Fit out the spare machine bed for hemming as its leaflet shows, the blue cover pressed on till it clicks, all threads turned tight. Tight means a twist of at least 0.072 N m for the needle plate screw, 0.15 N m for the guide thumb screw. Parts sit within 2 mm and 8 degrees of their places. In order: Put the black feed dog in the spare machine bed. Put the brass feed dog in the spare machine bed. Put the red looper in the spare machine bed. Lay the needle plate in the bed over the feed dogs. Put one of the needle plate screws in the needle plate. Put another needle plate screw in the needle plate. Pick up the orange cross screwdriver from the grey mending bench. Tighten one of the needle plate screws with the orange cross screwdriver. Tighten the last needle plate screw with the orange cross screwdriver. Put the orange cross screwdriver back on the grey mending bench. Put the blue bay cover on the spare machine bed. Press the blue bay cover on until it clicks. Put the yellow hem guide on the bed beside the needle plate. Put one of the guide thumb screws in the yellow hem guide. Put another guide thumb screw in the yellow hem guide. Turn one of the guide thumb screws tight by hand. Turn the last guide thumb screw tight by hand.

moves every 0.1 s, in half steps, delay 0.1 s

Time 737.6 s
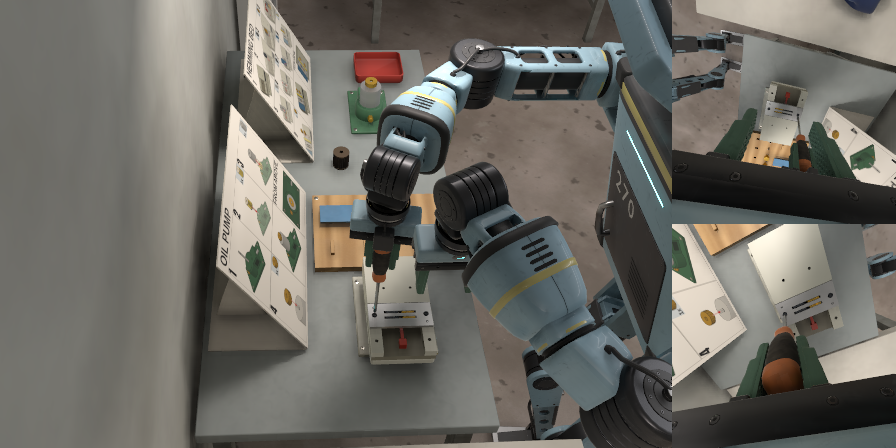C548 R524741446500600501600500499029e563688512 L544709412499600509400500495060e587676346

R496498496500386500500
R498502496500386500500e500502492
R498500494500384500500
R498498496500386500500
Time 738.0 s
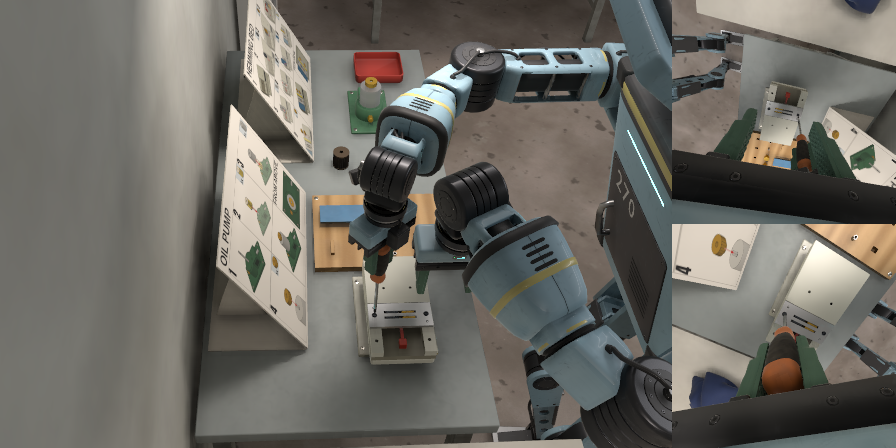C548 R523741446500600501565499576029e564688511 L544709412499600509400500495060e587676346

R502502496500388500500e500500496
R500500496500388500500
R500498496500394500500
R502500498500434500500
